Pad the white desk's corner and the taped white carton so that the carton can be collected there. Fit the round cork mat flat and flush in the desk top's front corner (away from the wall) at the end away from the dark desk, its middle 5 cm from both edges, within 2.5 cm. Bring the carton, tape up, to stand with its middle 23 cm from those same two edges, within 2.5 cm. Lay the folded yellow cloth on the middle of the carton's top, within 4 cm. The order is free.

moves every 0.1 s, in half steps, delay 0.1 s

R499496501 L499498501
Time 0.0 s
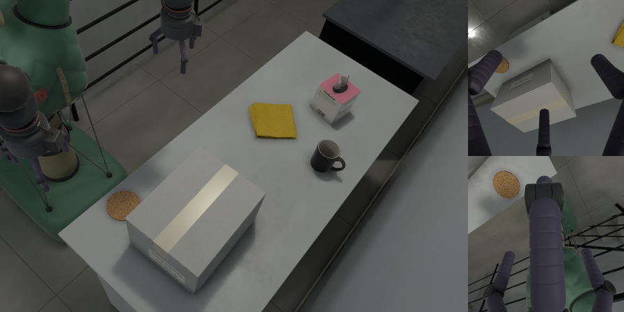C556 R423695364500600500436500423102e352606407 L488692453500600500564500577102e438601519

R499502501 L499502501
R499512501e506518497 L499512501e504518496
R499530501e504536499 L499528501e503536497
R499548501e506552497 L499548501e504552496
R499562501e507560496 L499562501e506560494
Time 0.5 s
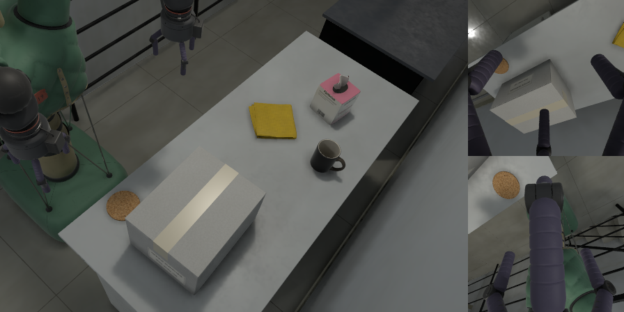C556 R424698364500600500436500423102e352609407 L488695453500600500564500577102e438605519

R499558501e504558496 L499560501e506558494
R499558501e504560496 L499558501e504558496
R497556503e503560497 L499556501e503560497
R497558503e504564499 L497558503e503562497
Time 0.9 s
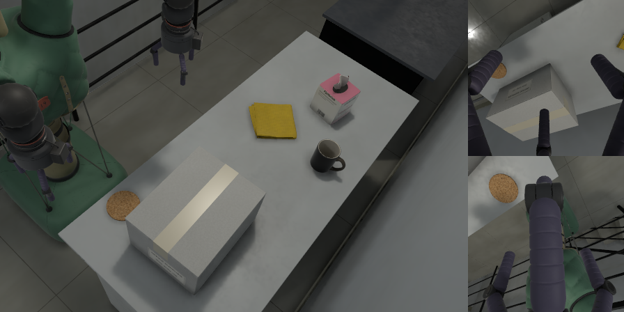C556 R424708364500600500436500423102e352618406 L488705453500600500564500577102e438614519

R499556501e504562499 L499556501e503560497
R499552501e504560499 L499552501e503558497
R499550501e503558497 L499550501e503558497
R499544501e501558499 L499544501e501558499
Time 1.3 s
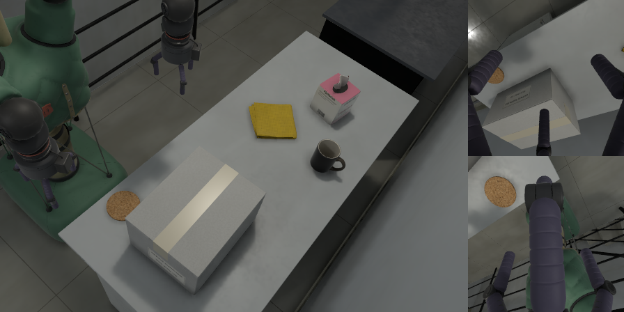C556 R424717364500600500436500423102e352627406 L488714453500600500564500577102e438623519

R499532501e501548501 L499532501e500548500
R499516501
hold
hold
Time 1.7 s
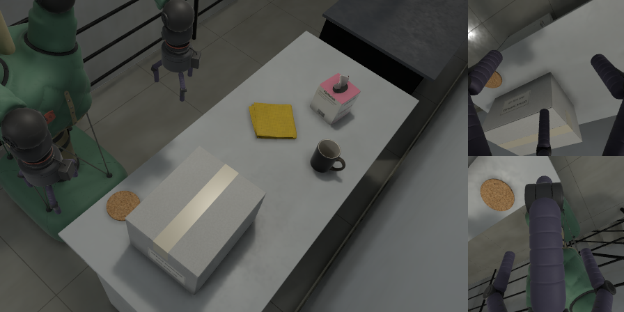C556 R424722364500600500436500423102e352633407 L488719453500600500564500577102e438629519

L496500501
hold
hold
hold
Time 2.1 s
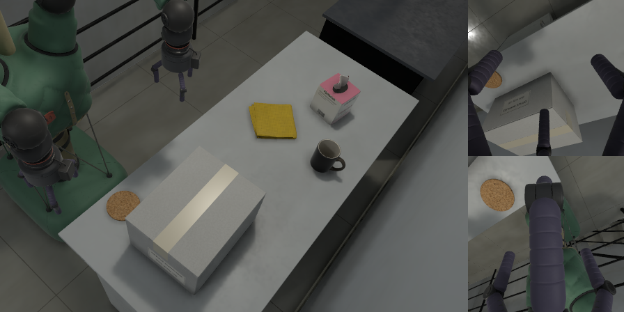C556 R424722364500600500436500423102e352633407 L488720453500600500564500577102e438629519

R506506508501500499493 L506500503499496499497
R517518517503502497487 L516502504496490499494
R537538533507504493500 L531506508493478499500
R559554549510506490480 L545512511490468499491
R573570563513506487500 L558516515487460499500
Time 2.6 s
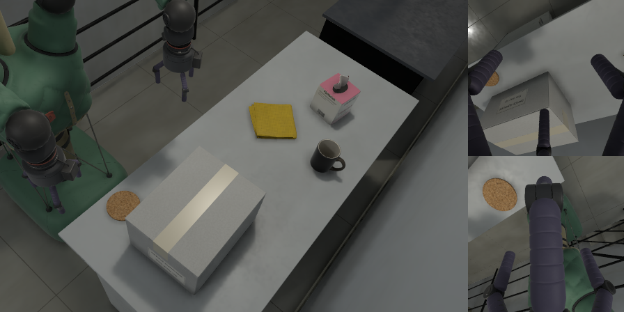C556 R427726367502600502435503424091e355635406 L491720454500600498559501581102e439629520

R584580571514508486491 L568518516486454497500
R589586575514508486500 L572518517486452497500
R592588578515508484492 L575518517484450496489
R593590577515508484500 L575518517484450496500
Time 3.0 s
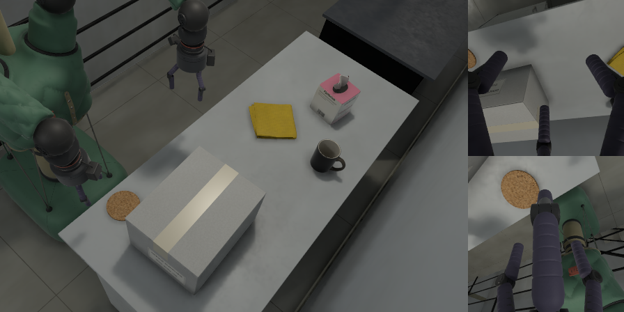C556 R440739377509599509433513427073e364640405 L501724456502600491538507592091e443632521

R593590577515508484497 L575518517483450497496
R592590575515508484500 L574520516483450497500
R587590571514508486500 L575518517484450496496
R576592565513508487500 L574518516484450496500
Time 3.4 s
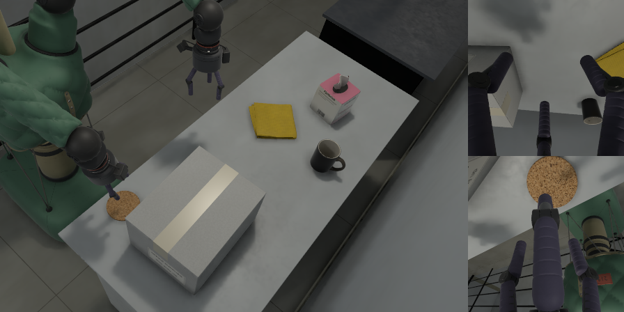C556 R455753389517597517431524432066e376649404 L513727458507598484512515598081e447635522

R564592554 L574518516486450497500
R550590543504504493500 L571518516486452497500
R539582532 L564514515486456497500
R526566522 L551510513489464497500
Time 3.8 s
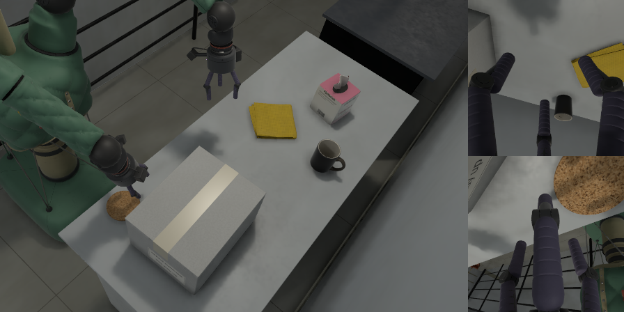C556 R465768397521596520430530435066e385658404 L525731461513597479486523596079e452639522

R516546515 L535506509491474497500
R507526510501500499500 L520502505
hold
hold
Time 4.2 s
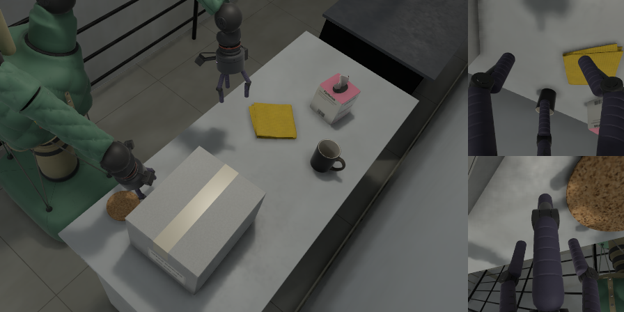C556 R469775400522595521430530435066e388662404 L531732462517596476473527592079e453640522

hold
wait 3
R497496500 L496494499
L494492500
R496494499
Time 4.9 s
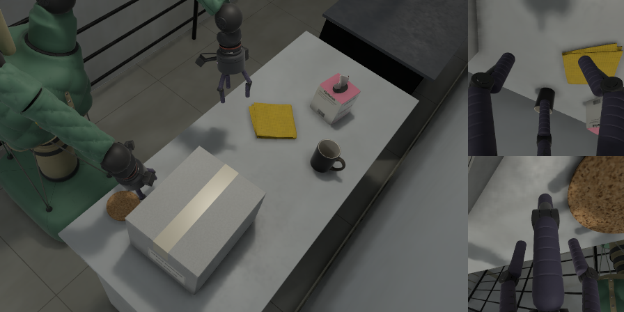C556 R469776400522595521430531435066e388663404 L531732462517596476473528592079e453640522

hold
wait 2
R497498500
R497502500
R497506500
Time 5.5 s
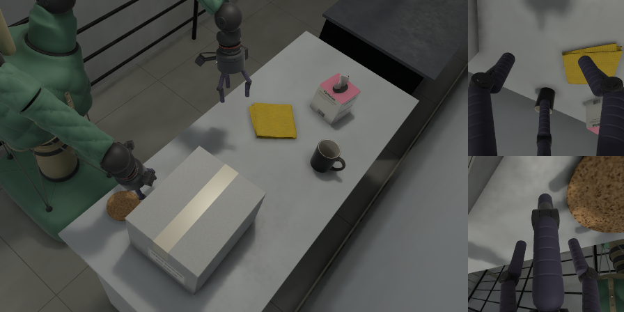C556 R468776399522595521430531435066e388662404 L531732462517596476473528592079e453640523

R497510500
R499512501
R499512501
R497512500
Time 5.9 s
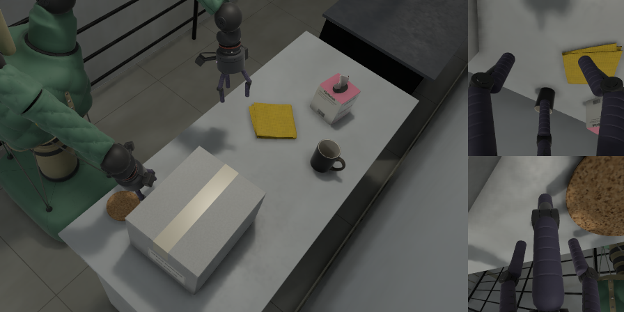C556 R468778400522595521430531435066e389664404 L531732462517596476473528592079e453640523

R499512499
R499512499
R497514500
R497496500
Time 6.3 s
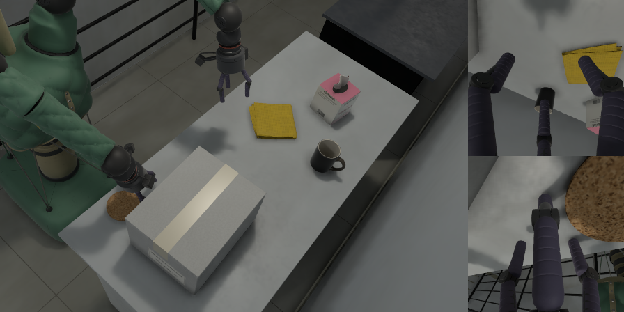C556 R468779400522595521430531435067e389665403 L531732462517596476473528592079e453640523

hold
hold
hold
hold
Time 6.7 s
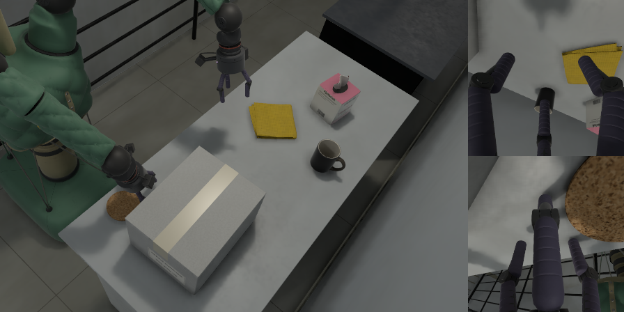C556 R468779399522595521430531435066e389665403 L531732462517596476473528592079e453640523

hold
R494496497
R491496492
R483496483
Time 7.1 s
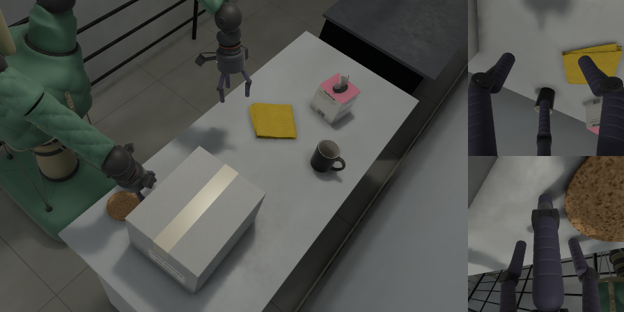C556 R468779399522595521430531435066e389664403 L531732462517596476473528592079e453640523

R474494475 L500498500497498500500
R460494464 L510502501494492503500
R447496451 L521508504489484503500
R437496441 L537514508483476506500
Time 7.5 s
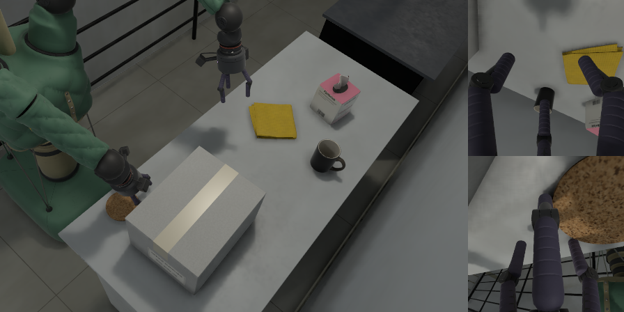C556 R463779394523595521430531435066e385663401 L533732462517595475469530590079e454641523

R430496437 L547520509477468509500
R427496435500502500500 L555522512473464510500
R426498433 L558524512470462510500
R428498436 L560526513470462510500
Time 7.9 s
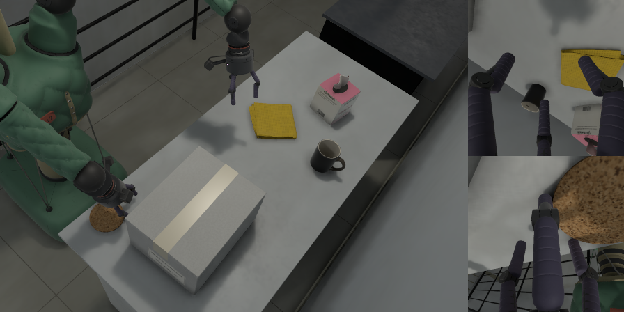C556 R452779384523595521430531436066e377662396 L541736464517592466452538579079e459646524

R434498441 L560526513470460510500
R444498451 L560526513470460510500
R456498462 L561524512472460509500
R469496472 L560524513472462509500
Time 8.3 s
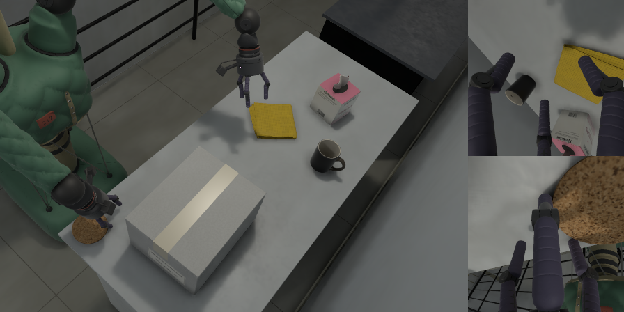C556 R443779376523595521430531436066e371661392 L550741466520587456434546560079e464652525

R479496482 L561524512472462509500
L561526512470462510500
L560526513470460510500
R499494501 L560524513470460510500
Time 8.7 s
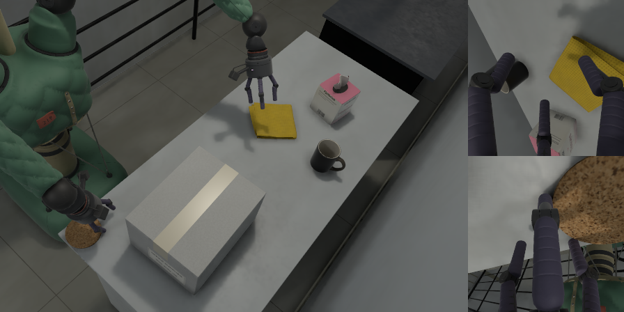C556 R441779374523595521430531436066e370661391 L560746467525581447421549538079e469660527

R501486504 L561524515470460510500
R506472506 L561524512470460510500
R509456506 L561526515472460512500
R510436498 L560534513473462510500
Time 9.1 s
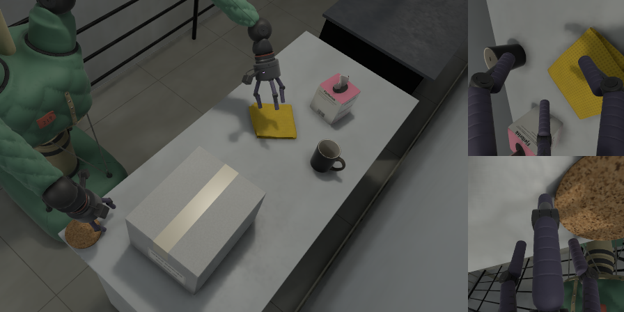C556 R442776374523595521430531436066e369659392 L570750469532574441413547512079e473668528

R508422489 L560542513472462509500
R505412477 L558556512472462509500
R502412469 L555564512473464507500
R498424470 L545560511479470507500
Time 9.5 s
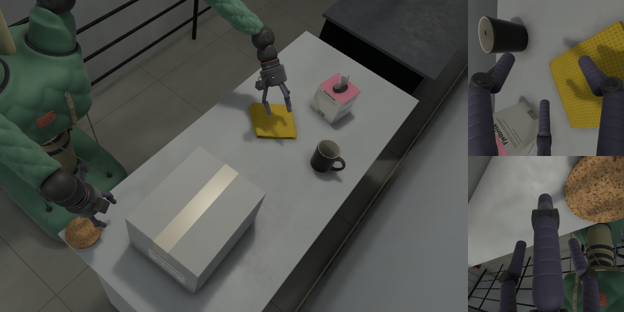C556 R443763372523595521430531436066e367653394 L580758471541568438410542487079e478679527

R497442475 L533546509483478506500
R497464486 L518526504
R497480492
L501500501499496499500
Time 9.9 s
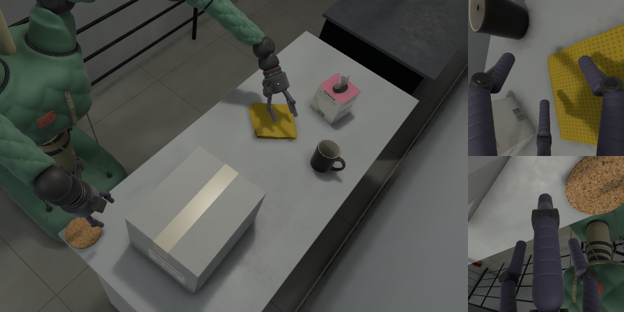C556 R443756369523595521430531436066e365651395 L584765472544564438411538476079e480686527

hold
L497496500
hold
L496498499
L496502499
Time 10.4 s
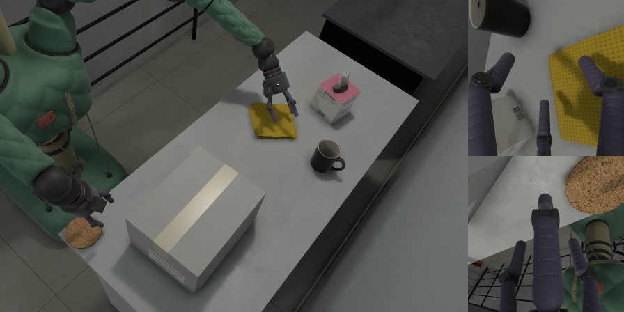C556 R443756369523595521430531436066e365651395 L585765472545564438411539475079e480686527

L496508496
L496520493
L494528489
L494530489
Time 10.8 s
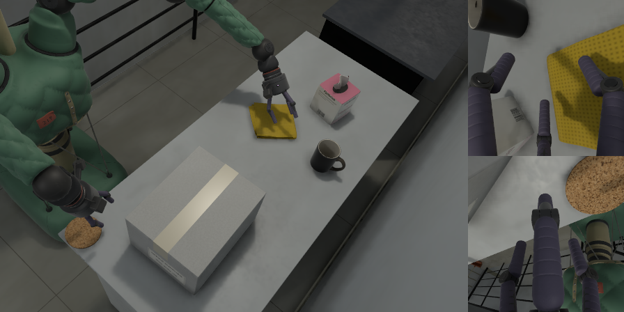C556 R443756369523595521430531436066e365651395 L585767471545564438411538475079e480688526

L493524493
L485516504
L475506520
L460500539
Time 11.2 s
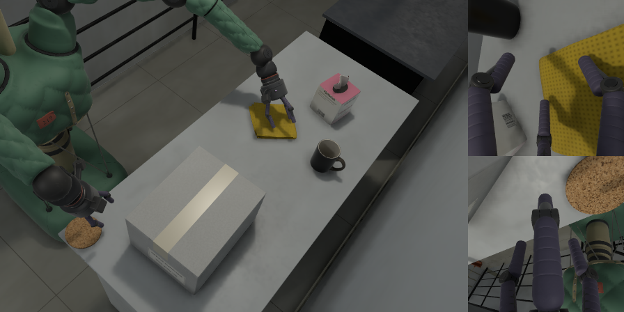C556 R443756369523595521430531436066e365651395 L583772471545564438411539475079e480690527

L444496555
L434496565
L430496572
L427496572
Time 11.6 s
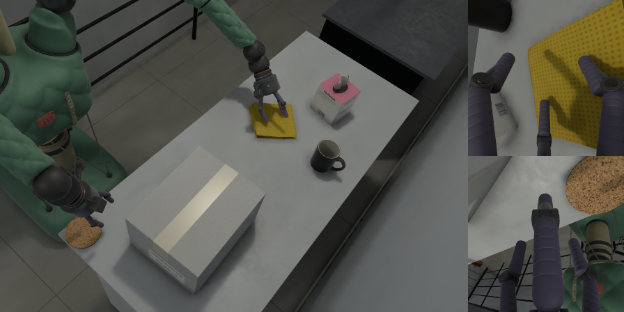C556 R443756369523595521430531436066e365651395 L576772479546564438411539475079e477681534

L426498573
L426498573
L429496573
L434496565
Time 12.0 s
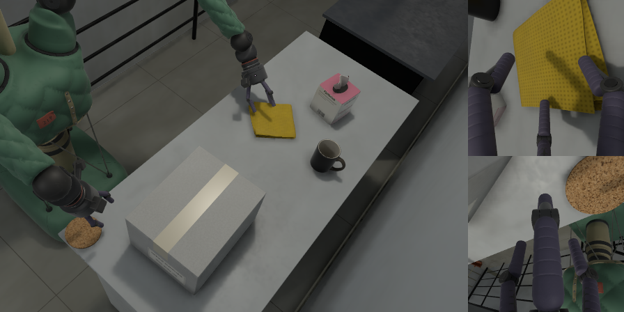C556 R443756369523595521430531436066e366651395 L565772491546564438411539475079e471674541

L447490552
L468480527501504501500
L490470499501506501500
L512464462501516501500
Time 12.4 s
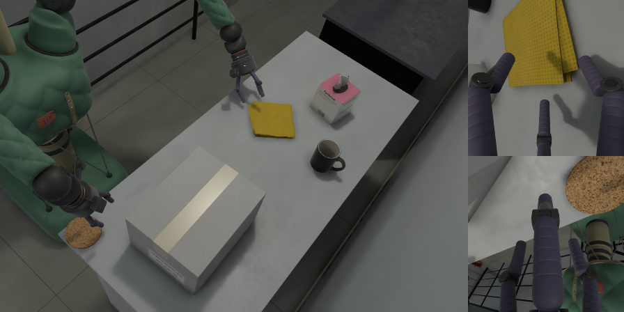C556 R443756369523595521430531436066e366651395 L558770498545564438411539475079e467670545

L527466429503524503500
L540474399504536501500
L545482382506542503500
L548488373506546503500
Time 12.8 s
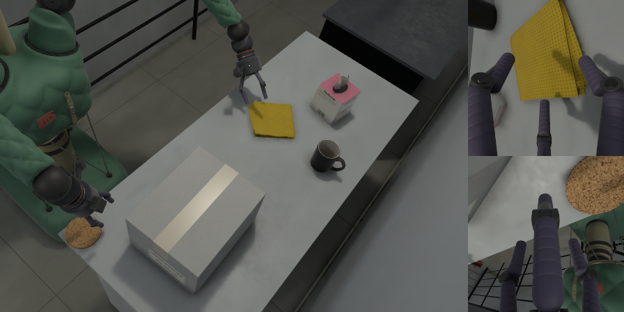C556 R443756369523595521430531436066e366651395 L562766487536565433408538488079e473673539

L545490379506544503500
L535492401504536501500
L524494426503526500500
L514494457501516499500
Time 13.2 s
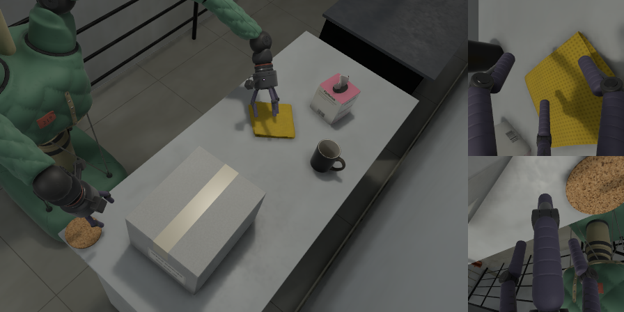C556 R443756369523595521430531436066e366651395 L569765469519568429407536511079e480687527

hold
hold
hold
hold
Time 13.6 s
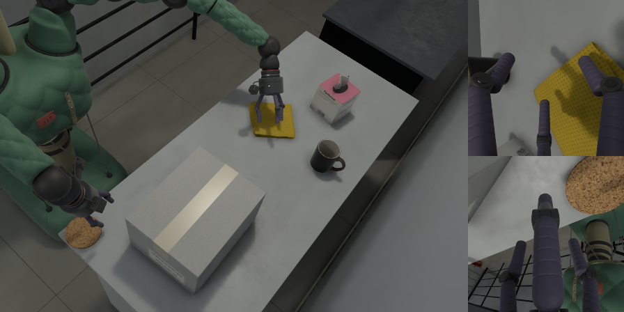C556 R443756369523595521430531436066e365651395 L571765465515568428408537516079e481691525

hold
L504496499500494500500
L514496497499488499500
L531496494499476499500
L547498489497466497500
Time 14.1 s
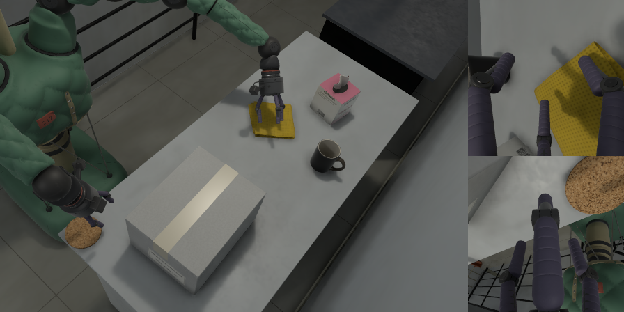C556 R443756369523595521430531436066e365651395 L572765465518568429408537512079e481691525

L559498488497458497500
L566500486496452499500
L569498486496450499500
L569500486496448496500
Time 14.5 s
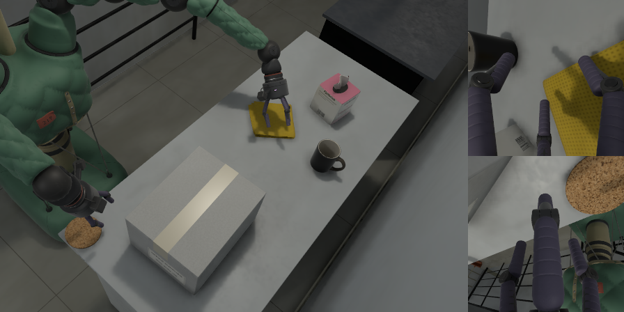C556 R443756369523595521430531436066e366651395 L582766463533567433408537491079e481693522

L566502489496452496500
L561506489496456496500
L547520492497464497500
L531532494499474499500
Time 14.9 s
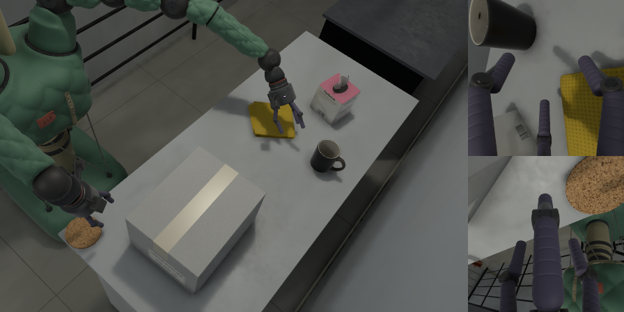C556 R443756369523595521430531436066e365651395 L592767461550565442413538468079e482698517

L514538500
L501536504
L486526514
L472514523
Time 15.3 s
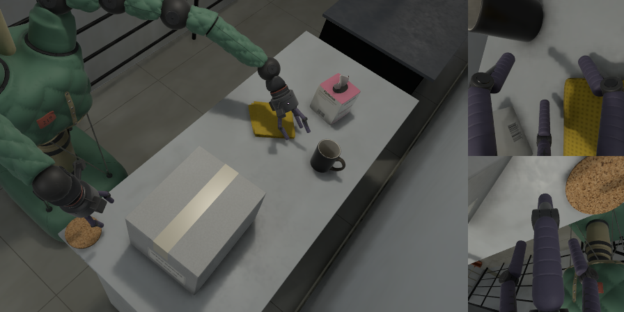C556 R443756369523595521430531436066e365651395 L595773461555564447417538460079e482703515

L457504539
L444498552
L432498562
L425498566
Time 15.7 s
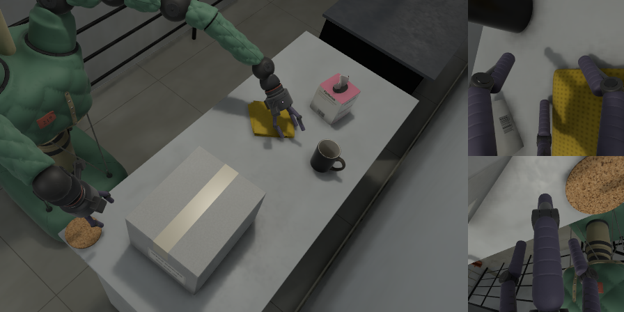C556 R443756369523595521430531436066e365651395 L590775467555564447417538460079e480693522

L429500562
L440500553
L457498536
L473494522
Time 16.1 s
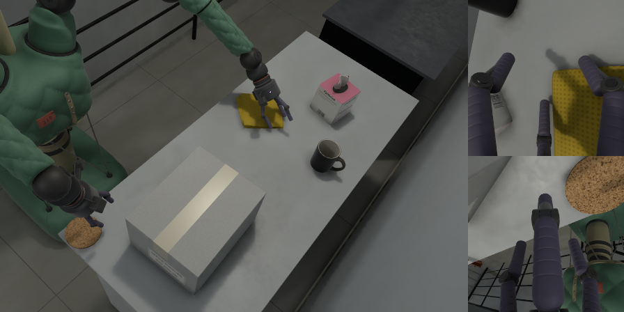C556 R443756369523595521430531436066e366651395 L580774476555564447417538460080e475685528

L489478506
L499462496500502500500
L501446487501508499500
L497444480501518499500
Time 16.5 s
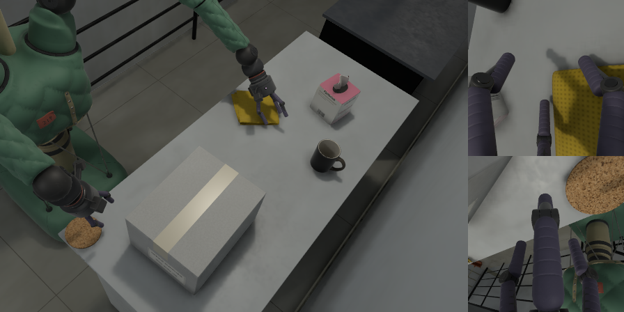C556 R443756369523595521430531436066e366651395 L578772478555564447417538460079e475682529

L487458473503530500500
L481472471501538501500
L474486469503546503500
L470492471504548501500
